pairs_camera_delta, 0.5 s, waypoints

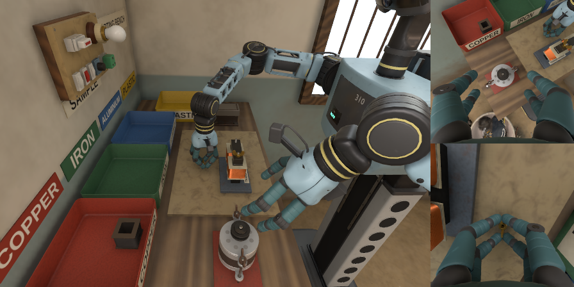R -40 64 816, -5 81 58, -96 12 -24, 0, tips 19 -8 131, 19 6 131, -19 8 130, -19 -8 130. L 90 97 411, -50 52 70, 48 -50 72, 80, tips 19 48 131, 19 -48 131, -19 -48 131, -19 48 131. Base. Camera 564, 4 -81 -58

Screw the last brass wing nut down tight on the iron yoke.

R: position x=+0 y=+3 z=+2 thumb thumb_x=+0 thumb_y=+7 thumb_z=-2 index index_x=+0 index_y=-12 index_z=-6 middle middle_x=+0 middle_y=-10 middle_z=-5 ring ring_x=+0 ring_y=+9 ring_z=-4 | L: position x=+0 y=+0 z=+0 grip=-1 thumb thumb_x=+0 thumb_y=+1 thumb_z=+0 index index_x=+0 index_y=+0 index_z=+0 middle middle_x=+0 middle_y=-1 middle_z=+0 ring ring_x=+0 ring_y=+0 ring_z=+0 | base forward=+0 left=+0 turn_left=+0.0
